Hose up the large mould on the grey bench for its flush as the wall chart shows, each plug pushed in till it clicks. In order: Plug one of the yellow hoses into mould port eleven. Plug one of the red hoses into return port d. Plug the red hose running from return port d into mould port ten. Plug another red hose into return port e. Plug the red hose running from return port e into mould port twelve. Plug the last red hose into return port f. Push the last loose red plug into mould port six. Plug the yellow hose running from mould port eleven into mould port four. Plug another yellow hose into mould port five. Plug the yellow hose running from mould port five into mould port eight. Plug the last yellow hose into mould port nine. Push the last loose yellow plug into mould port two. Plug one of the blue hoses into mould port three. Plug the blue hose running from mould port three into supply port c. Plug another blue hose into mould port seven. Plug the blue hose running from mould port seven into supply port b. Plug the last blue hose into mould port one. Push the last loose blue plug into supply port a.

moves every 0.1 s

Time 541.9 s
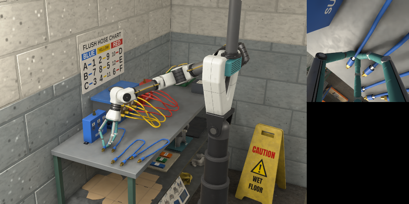C523 R435758708478592469596515477002t500486699i500502698m494503696e537672757

R509464506500508498500t500528488i469480481m525486487
R512456516500516496500
R518457533499525495500
R524461549498532494500
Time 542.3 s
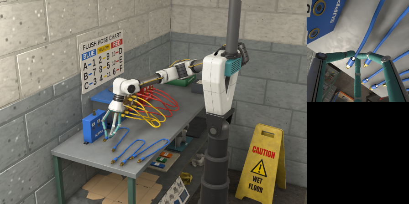C523 R439745715476593473591512460003t500486699i500502698m494503696e541667764

R528465561498537493500
R530468566497540493500
R530469567497541494500t500532486i465478477m530483484
R531470567496541495500t500536483i461475473m534481480e544486532
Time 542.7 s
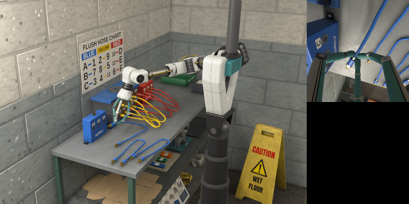C523 R447736734472594480570505428002t500486699i500502698m494503696e555664776

R531470567496541496500t500539481i457473469m538479477
R531470567496541497500
R531470567495541498500
R531470567495541499500
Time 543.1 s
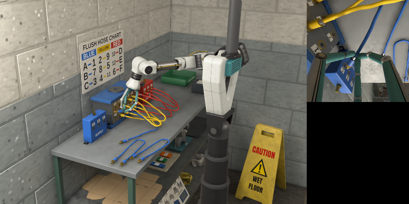C523 R458726759468594490525498403002t500486699i500502698m494503696e569659785

R531470567495541500500
R531473567494540500500
R529482564494540501500
R526495557494538502500
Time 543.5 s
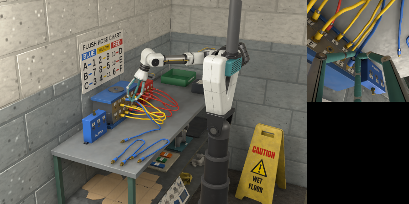C523 R467719781464593499481492402002t500486699i501502698m495503695e583656790

R518516540495531502500
R509532523497523502500e515512498
R498533512498514501500
R491524507
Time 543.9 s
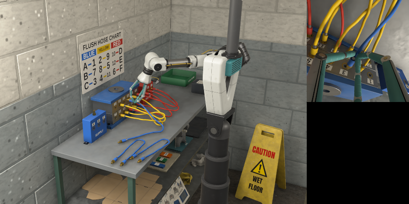C523 R470726790463593504458487410001t500486699i501502698m495503695e589659790

R491513504
hold
R499501499501500501500
hold
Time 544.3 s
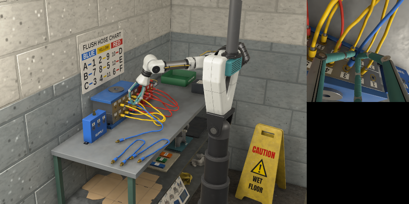C523 R468730792463593505456487411001t500486699i501502698m495503695e587660789

R500498498
hold
R500498499500500500500
hold
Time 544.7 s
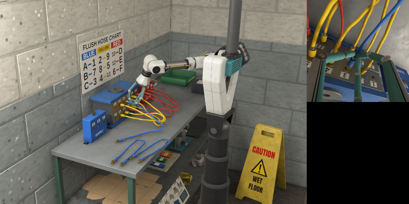C523 R468730792462592505456487411001t500486699i501502698m495503695e587660789

R499499500
R497501501
R495502502
R494503501
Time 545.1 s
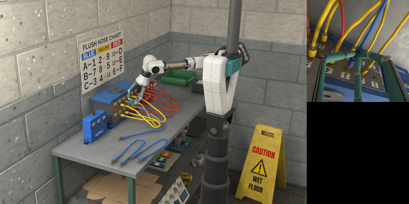C523 R467731792462593505456487411001t500486699i501502698m495503695e587661789

R494502500
R495502500
R495501500
R495500500
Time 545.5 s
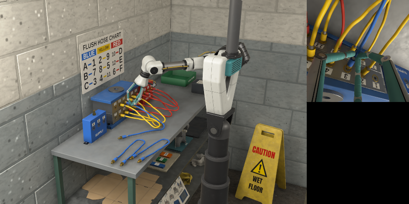C523 R466732793463593505456487411001t500486699i501502698m495503695e585661788

R494498500499500499500
R493496501499501498500
R492494501498501497500
R491493502498502496500
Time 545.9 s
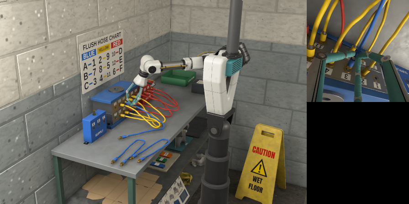C523 R465732793465594504454486412001t500486699i501502699m496503695e582661788

R491492502498502496500
R493494501
R495495500500500499500m535479478
hold
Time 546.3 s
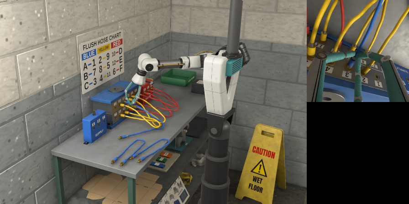C523 R464731793469595503453487413001t500486699i501502699m496503695e578660787

hold
hold
hold
hold
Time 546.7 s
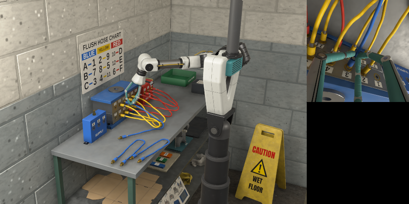C523 R464731793469595503453487413001t500486699i501502699m496503695e578660787

hold
hold
hold
hold
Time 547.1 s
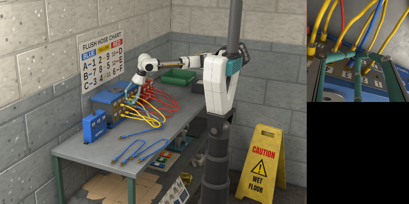C523 R464731793469595503453487413001t500486699i501502699m496503695e578660787

hold
hold
hold
hold
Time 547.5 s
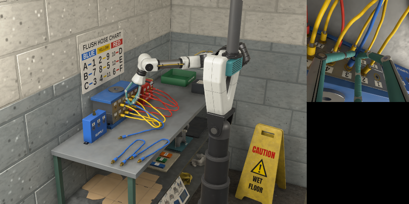C523 R464731793469595503453487413001t500486699i501502699m496503695e578660787

R495496500
R494496500
R492495501
R490495502
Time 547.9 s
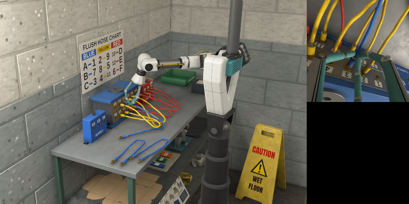C523 R464731793469595503453487413001t500486699i501502699m496503695e578660787

R488495503
R486494504
R485494505
R486495504
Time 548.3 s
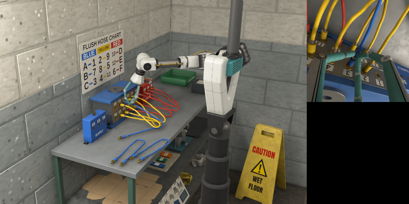C523 R462730794470595502452487413001t500486699i501502699m497503694e576660787

R487495504
R487495504
hold
hold
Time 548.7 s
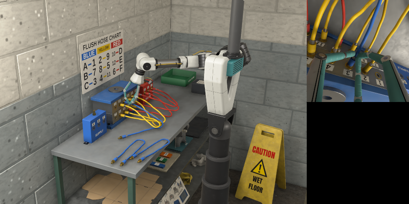C523 R462730794470595502452487413001t500486699i501502699m497503694e575660786

hold
hold
hold
R492496501
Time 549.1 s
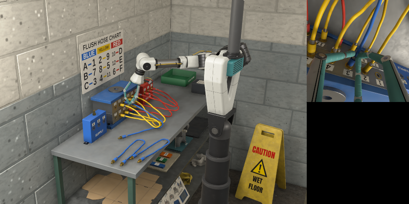C523 R462730794470595502452487413001t500486699i501502699m497503694e574660786

R497497500t500531486i464479476m527484485
R500498499t500508495i493495493m503497498
R503498498t500485500i522512500m479511504
R504498497t500478501i530516501m473515505
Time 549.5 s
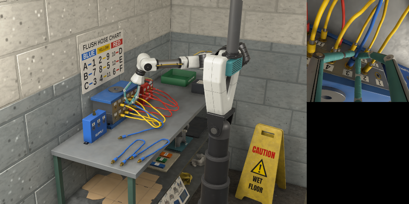C523 R462730794468595503453487413018t500480698i509506697m488508696e577660787

R505496496t500476502i534518502m474515504
R508490495t500489501i516509501m487507502
R508482493500499500500t500499500i503502500
R506476485501493500500m500500501
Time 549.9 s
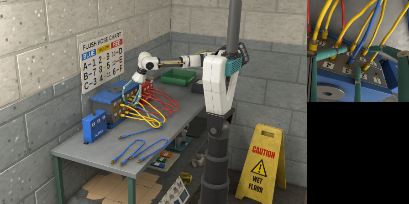C523 R464727793468595503454487412062t500463699i533519699m468518700e579659788

R503475471501485499500i497498500m501499500
R500481453502475499500t500501500
R497488438503467499500e491496499
R495495427503462500500e487498497
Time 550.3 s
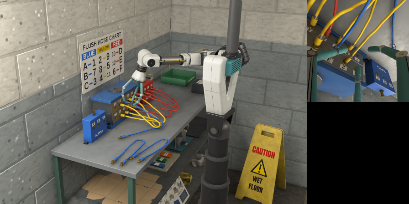C523 R464722781469595498474489404058t500464699i531518699m469518700e579657789

R494497423503460501500e484499496
R494498422503459502500
R495501422503459503500
R495510426503460505500
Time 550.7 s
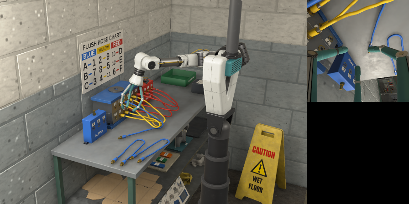C523 R462722753471595486524494403058t500465699i531518699m469518700e572657787

R495522433502462505500
R497538451502469505500
R498550470501478504500
R500550486501486503500
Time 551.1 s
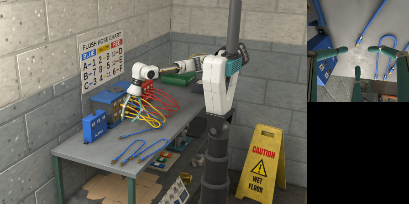C523 R460734737472594479555497416058t500465699i531518699m469518700e568663783

R501543494500492502500
R501527498500496501500
R501514498
hold
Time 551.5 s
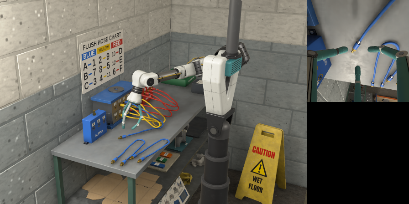C523 R460743737472593477559498419058t500465699i531518699m469518700e568668781

hold
R500500498
hold
R500500498t500502500i498499500m503499499
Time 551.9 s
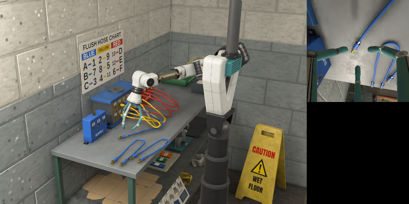C523 R460743737472593477559498419058t500465699i531518699m469518700e568668781

R500504499t500505500i496498500m505498499
R501510499m505498500
R500518500501500500500t500505500i496498500m503498500
R500524500t500505500i496498500m503498500
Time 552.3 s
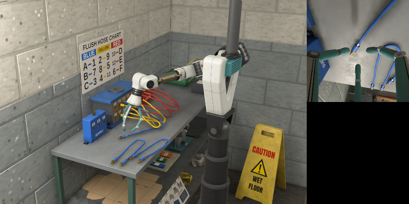C523 R460747737472593477559498419047t500471699i526515699m474515699e568669780

R499527501t500505500i496498500m504497500
R500526500t500505500i496498500
R500522500t500505500i496498500m504498500
R500516500t500505500i497498500m504498500
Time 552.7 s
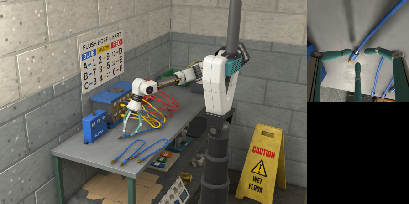C523 R460755737472593478559498419037t500476699i522513699m478513699e568673778

R499511500t500504500i497498500m504498500
R499507499t500504500i497498500m504498500
R500505499t500504500i497498500m504498500
R500506499t500504500i498498501m503498500
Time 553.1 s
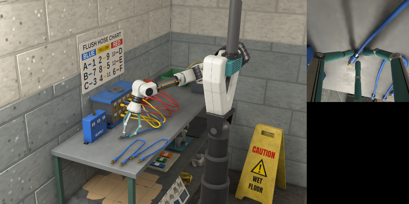C523 R460758738472593478559498419024t500483699i515510698m483510699e567674777

R500506500500501500500t500504500i499498501m503498500
Rt500504500i500498502m503498500
Rt500499500i501498502m499500500
R500504499t500499500i501498502
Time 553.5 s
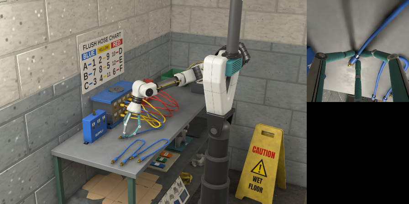C523 R460758738472593478558498419019t500484700i510508697m484510699e567674777

Ri501498502
Ri501498502
Ri501498502
Ri501498502
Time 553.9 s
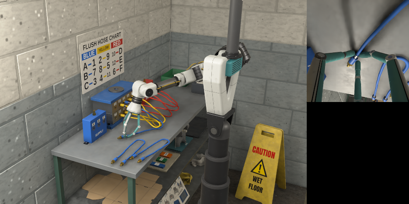C523 R460758738472593478558499419016t500485699i507506698m483510699e567674777

Rt500506498i497496499m508496497
Rt500520492i480486490m526485489
Rt500534485i464477478m541476478
Rt500537482i460475473m540475475
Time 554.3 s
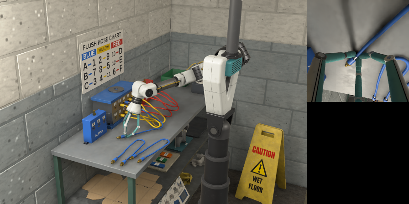C523 R459759738472593478558499419003t500488697i503505697m496504695e567674777

Rm534478479
Ri462474474
hold
R502499498
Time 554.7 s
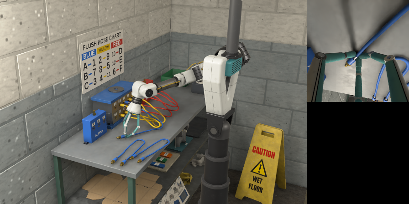C523 R459759738471593478558499419003t500488697i503505697m496505694e567675777

R502489498500502499500
R501477498500506499500
R496463498499515499500t500533486i465476477m530480482
R491458497499525498500t500525490i474481484m522485489e495489504
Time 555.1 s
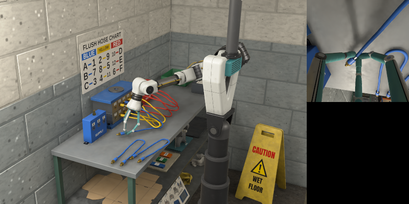C523 R459752738471594480550498414003t500488697i503505697m496505694e568673778

R486461496498533497500i474481485m521485489
R483467496497538497500
R481474496496540499500t500525490
R481478497496541500500
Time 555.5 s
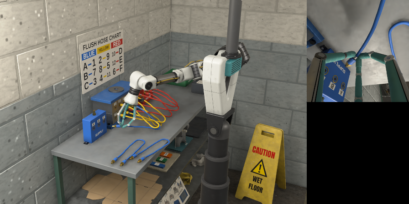C523 R453742738467594490512493401004t500488697i503505697m496505695e564672777

R480481496496542501500
R480483496496541502500
R482490496496537503500
R484497498496531503500
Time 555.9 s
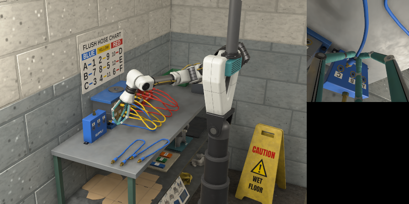C523 R447738738463593501469489406004t500488697i503505697m496505695e559676772

R485503501497521502500
R484505503
R489505503500505501500t500529488i469479481m525482486
R494503501t500533485i465477477m530480482
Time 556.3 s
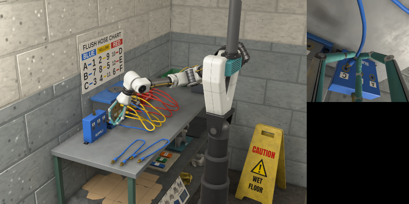C523 R442739739462592504457486411004t500488697i503505697m496505695e556678768

Rt500536483i461474473m534478479
hold
hold
R498499500
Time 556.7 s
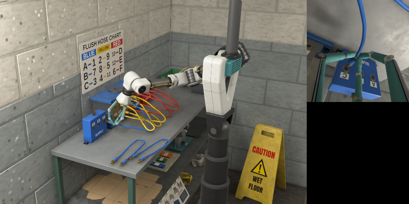C523 R442740740462592504456486411003t500488697i503505697m497505694e555678768

R496498500
R494498500500501500500
R493498500
R493499500
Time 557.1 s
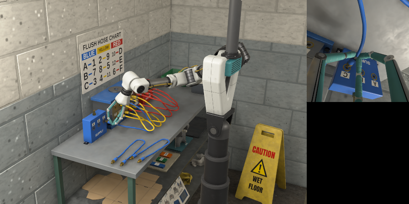C523 R441740740462592505456486411003t500488697i503505697m497505694e554678767

R493500500
R494501500
R495501500
R496501500
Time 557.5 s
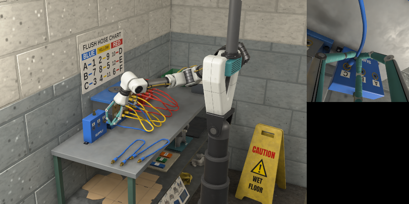C523 R438740741462592505456486411003t500488697i503505697m497505694e553678766

R496500501
R496499502500498500500
R496498504500496500500
R495497506500495500500
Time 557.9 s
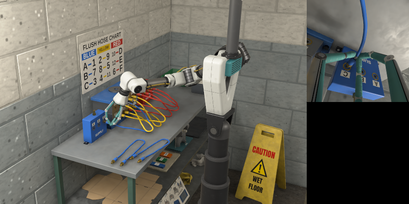C523 R438740741462593503458486410003t500488697i504505697m497505694e552678766

R495497507500495500500
R496497505500496500500
R497498503
hold
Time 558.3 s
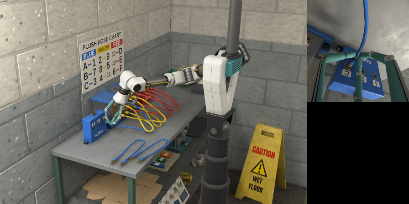C523 R437740742463593501462486409003t500488697i504505697m497505694e552676767

hold
hold
R497497501
R496496501
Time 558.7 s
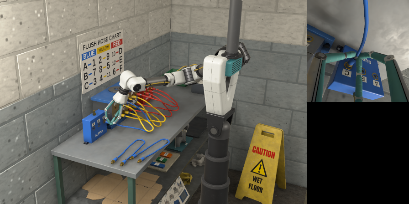C523 R437740742463593501462486408003t500488697i504505697m498505694e552676767

R494496502
R492496503
R490496504
R488496505
